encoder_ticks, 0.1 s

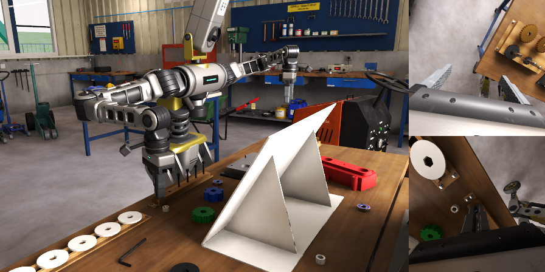R joints 115 110 -118 107 -99 89 -65, 265 -532 32, -1 0 -100, -90 43 0, 7. L joints 123 79 -104 123 -75 102 -125, 330 330 185, 0 0 -100, 18 -98 0, 110. Torso joints 379. Base. Camera 840 -1192 412, -52 81 -25, 84 54 -2
3361,3296,710,3264,921,3065,1303,7,3448,2952,862,3442,1195,3207,621,110,379,0,0,2048

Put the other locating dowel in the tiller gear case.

3401,3302,720,3275,921,3117,1306,0,3446,2953,861,3443,1193,3205,620,110,380,0,0,2048
